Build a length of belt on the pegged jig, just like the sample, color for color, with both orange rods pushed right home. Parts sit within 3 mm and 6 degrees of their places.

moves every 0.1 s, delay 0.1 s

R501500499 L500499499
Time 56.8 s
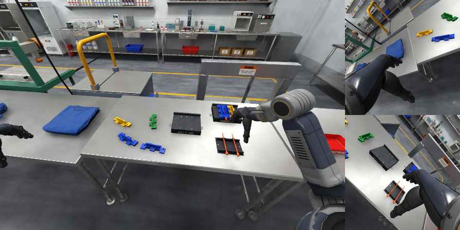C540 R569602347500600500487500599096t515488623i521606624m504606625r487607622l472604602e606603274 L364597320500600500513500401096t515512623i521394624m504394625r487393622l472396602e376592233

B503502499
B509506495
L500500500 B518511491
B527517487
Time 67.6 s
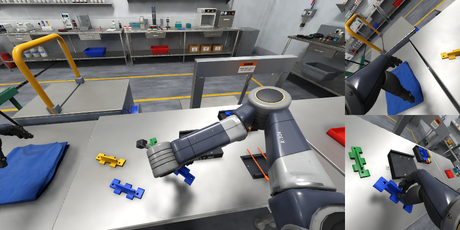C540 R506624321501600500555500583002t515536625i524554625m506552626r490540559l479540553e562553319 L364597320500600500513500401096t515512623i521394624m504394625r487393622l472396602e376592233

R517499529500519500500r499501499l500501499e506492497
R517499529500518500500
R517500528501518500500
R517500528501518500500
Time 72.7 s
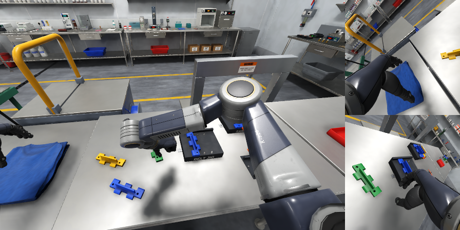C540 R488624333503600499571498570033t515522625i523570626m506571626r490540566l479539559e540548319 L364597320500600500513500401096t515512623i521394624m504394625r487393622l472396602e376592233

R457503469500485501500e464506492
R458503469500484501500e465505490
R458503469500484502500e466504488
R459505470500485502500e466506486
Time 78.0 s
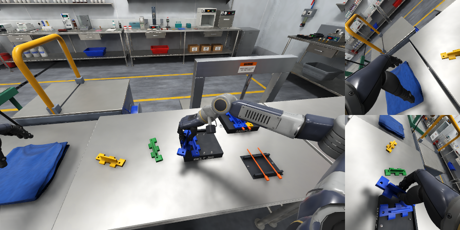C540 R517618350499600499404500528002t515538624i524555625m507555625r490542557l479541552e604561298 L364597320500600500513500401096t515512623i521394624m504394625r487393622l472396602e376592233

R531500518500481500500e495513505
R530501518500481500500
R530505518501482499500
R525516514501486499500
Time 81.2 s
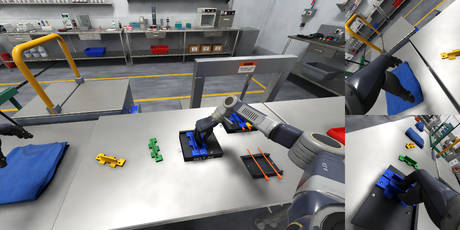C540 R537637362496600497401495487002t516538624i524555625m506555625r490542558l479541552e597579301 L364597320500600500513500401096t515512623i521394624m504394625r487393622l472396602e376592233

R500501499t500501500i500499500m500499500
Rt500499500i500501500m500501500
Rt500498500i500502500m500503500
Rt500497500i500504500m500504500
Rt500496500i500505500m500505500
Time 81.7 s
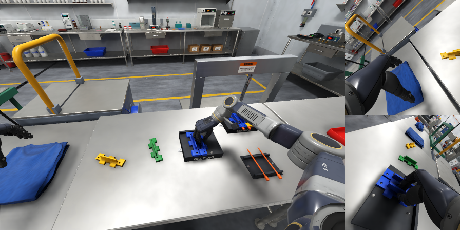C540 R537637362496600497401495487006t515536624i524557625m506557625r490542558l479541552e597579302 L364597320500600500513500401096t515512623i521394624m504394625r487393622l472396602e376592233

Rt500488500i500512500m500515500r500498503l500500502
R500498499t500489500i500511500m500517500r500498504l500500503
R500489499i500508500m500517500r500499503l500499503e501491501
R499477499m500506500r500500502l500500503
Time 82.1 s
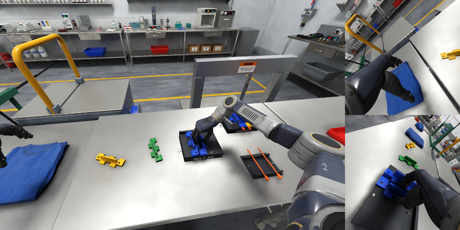C540 R537637362495600496401495487030t515525624i524569625m506572625r490541561l478541554e597579302 L364597320500600500513500401096t515512623i521394624m504394625r487393622l472396602e376592233

R495466498500504500500m500498500r500500502l501498503
R487463496499508500500t500499500l501498503
R477474494499512500500i500501500m500496500r500500502l501499503e504485499
R468488493498516500500r500500502e501489501
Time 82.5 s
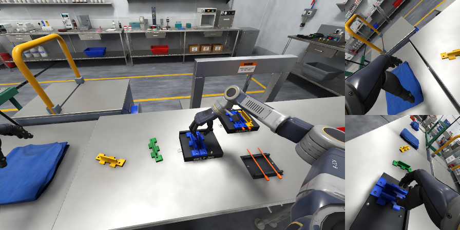C540 R532623361495600496400495496033t515523624i524570625m506572625r490540563l479539558e599573301 L364597320500600500513500401096t515512623i521394624m504394625r487393622l472396602e376592233

R464497493498518500500r500500502e498493503
R463500493498518500500r500500502e496494504
R463501492498518500500e494490506
R464501492498518501500e492486508
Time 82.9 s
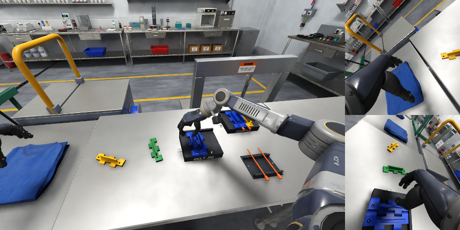C540 R517622358495600494403496522033t515523624i524571625m506571625r490540566l479539560e599569302 L364597320500600500513500401096t515512623i521394624m504394625r487393622l472396602e376592233

R464501492498518501500
R464500493498518501500
R464501493498518501500
R464502492498519501500
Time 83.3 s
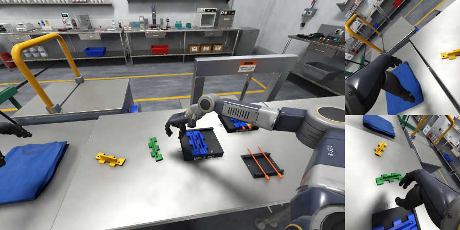C540 R500621356493599493412497547033t515523624i524571625m506571625r490540566l479539560e594560306 L364596320500600500513500401096t515512623i521394624m504394625r487393622l472396602e375591233

R464501492498519501500e469468515
R464501492498519501500e461466515
R464501492498519501500
R464501492498518501500
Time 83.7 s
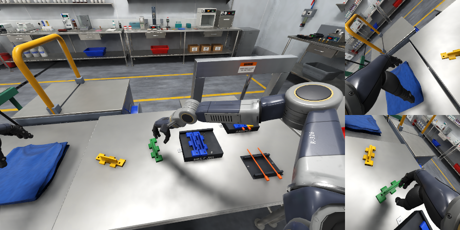C540 R484624353490599493428498570033t515523624i524571625m506571625r490540566l479539560e581548313 L364597320500600500513500401096t515512623i521394624m504394625r487393622l472396602e376592233

R465500493499518502500
R465501493499519502500e459497509
R465501492499519502500e457502508
R464500492499519502500e457505506
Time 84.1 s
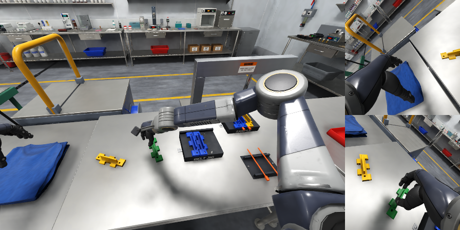C540 R468624350486599494449498586033t515523624i524571625m506571625r490540566l479539560e563543317 L364597320500600500513500401096t515512623i521394624m504394625r487393622l472396602e376592233

R465501492499519502500e456508504
R465501492499519502500e455508501
R465501492499518502500e453509498
R464501492499518502500e452509494
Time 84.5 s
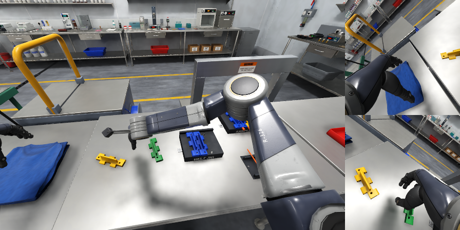C540 R452625347482598497475499597033t515523624i524571625m506571625r490540566l479539560e544546319 L364597320500600500513500401096t515512623i521394624m504394625r487393622l472396602e376592233

R464501492500518502500
R465501492500518502500
R465502493500518502500
R465505492500518502500e451518479
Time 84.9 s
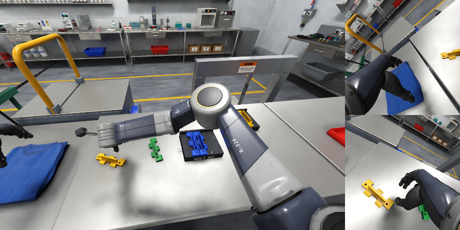C540 R436625344479598501502499600033t515523624i524571625m506571625r490540566l479539560e524550315 L364597320500600500513500401096t515512623i521394624m504394625r487393622l472396602e376592233

R468511492500516502500e454520476
R473516493500513502500e458522475
R483519496501509501500
R493518498501504501500
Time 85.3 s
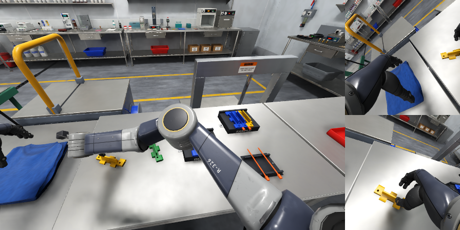C540 R422631342477597505524500597033t515523624i524571625m506571625r490540566l479539560e505558306 L364597320500600500513500401096t515512623i521394624m504394625r487393622l472396602e376592233

R499511499
R501503499
hold
hold
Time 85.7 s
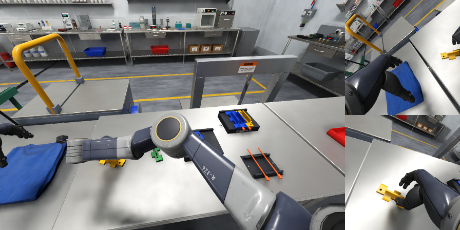C540 R421635341477597506526500596033t515523624i524571625m506571625r490540566l479539560e501563303 L364597320500600500513500401096t515512623i521394624m504394625r487393622l472396602e376592233

R502508499500501500500t500504500i500497500m500497500
R502517499i500496500m500496500
R502520499t500504500i500496500
R502518499t500504500i500496500m500496500
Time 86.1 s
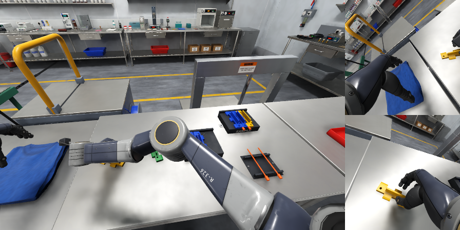C540 R421640342477597507527500596027t515526624i524568625m506568625r490540566l479539560e500565302 L364597320500600500513500401096t515512623i521394624m504394625r487393622l472396602e376592233

R501515499t500504500i500496500m500496500
R501511499t500504500i500496500
R501505499t500504500i500496500m500496500
Rt500504500i500496500m500496500
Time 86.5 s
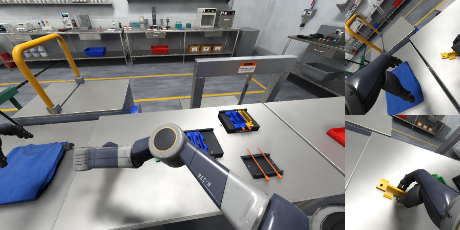C540 R421647342477597507527500596018t515531624i524563625m506564625r490540566l479539560e499570301 L364597320500600500513500401096t515512623i521394624m504394625r487393622l472396602e376592233

Rt500504500i500496500
R502499499t499504500i500496500m500496500
Rt499504500i500496500m500496500
Rt500504500i500495500m500496500
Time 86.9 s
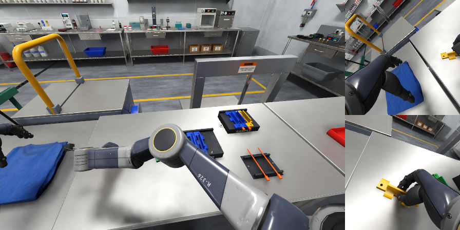C540 R421647342477597507527500596008t515536624i524558625m506559625r490540566l479539560e499570301 L364597320500600500513500401096t515512623i521394624m504394625r487393622l472396602e376592233

Rt500504500i500495500m500496500
Rt500499500m500496500
Rt500502499i499499499m500500499
Rt501508498i499498499m500499499r500500498l500500499
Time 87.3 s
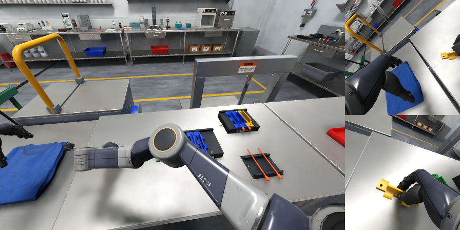C540 R421647342477597507527500596004t515536625i524554626m506555625r490540566l479539560e499570301 L364597320500600500513500401096t515512623i521394624m504394625r487393622l472396602e376592233

Rt501510497i499498499r500500497l500500497
R502499499i499497499m500498499r500500497
Rt501507498i499496499m500497499r500500497l501500497
Rr500500497
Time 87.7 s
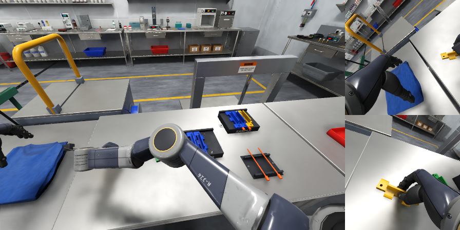C540 R421647342477597507527500596002t515539624i524555626m506556625r490540563l479539557e499570301 L364597320500600500513500401096t515512623i521394624m504394625r487393622l472396602e376592233

Rr500500497l501501498
hold
R502491499500499500500r500501497l500500498e500492501
R502477499500498500500
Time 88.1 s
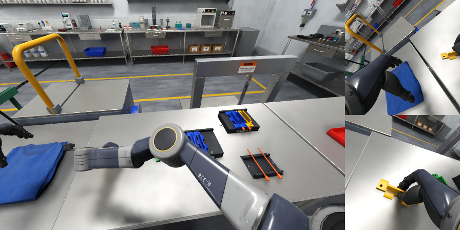C540 R421646341477597506527500596002t515538624i524555626m507556625r490540560l479540555e499570301 L364597320500600500513500401096t515512623i521394624m504394625r487393622l472396602e376592233

R504462500500495500500l500501498
R508455500500489500500
R517455503500484500500r500501499e536466523
R527461505500481500500e544467524
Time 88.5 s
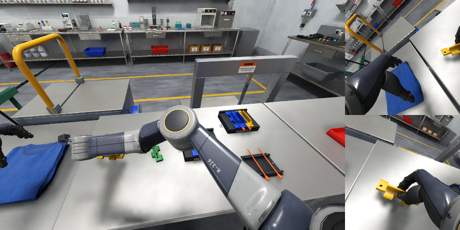C540 R424630342476597504515500599002t515538624i524555626m507556625r490541558l479541552e506560307 L364597320500600500513500401096t515512623i521394624m504394625r487393622l472396602e376592233

R535470506500481500500e551472522
R541480506499481500500e556479519
R545488507499481500500e559485515
R547494508500481500500e560492511
